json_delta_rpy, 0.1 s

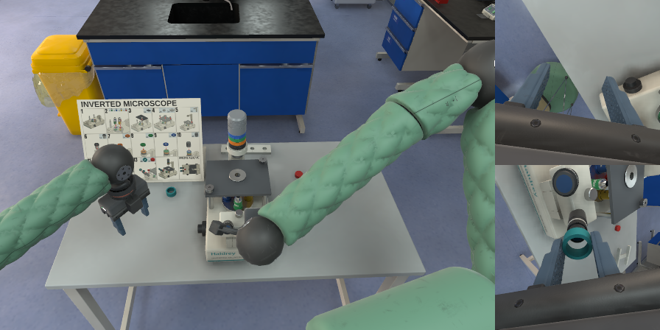R 458 153 245, 64 -1 -77, 77 0 64, 33. L 528 462 204, 0 0 -100, 76 -65 0, 67. Camera -24 206 950, 71 -5 -71, -6 -100 2

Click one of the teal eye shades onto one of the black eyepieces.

{"right": {"position": {"x": 1.5, "y": -0.2, "z": -1.8}, "grip": 0.20}}
